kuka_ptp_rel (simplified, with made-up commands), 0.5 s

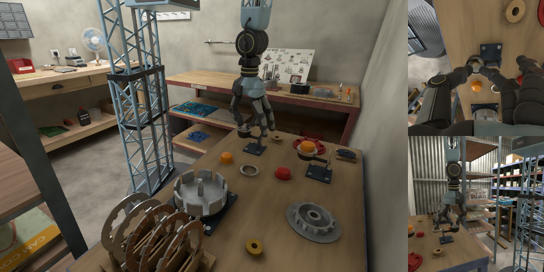R joints 26 68 -1 114 -6 -2 1, 512 -229 923, 0 -1 -100, 93 -36 0, 13, tips 0 -19 175, 30 94 176, 0 17 177, -30 94 176. Torso joints 873. Camera 599 -951 1238, -29 84 -46, 95 32 -1

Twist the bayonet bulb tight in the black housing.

PTP_REL {A1 2.74, A2 -1.84, A3 0.11, A4 0.86, A5 -2.95, A6 0.93, A7 -2.82}
GRIP(22.9)
SET_thumb({thumb_x 0.0, thumb_y -7.3, thumb_z 0.6})
SET_index({index_x 0.0, index_y 12.9, index_z -6.4})
SET_middle({middle_x 0.0, middle_y 7.9, middle_z 0.6})
SET_ring({ring_x 0.0, ring_y 12.9, ring_z -6.9})
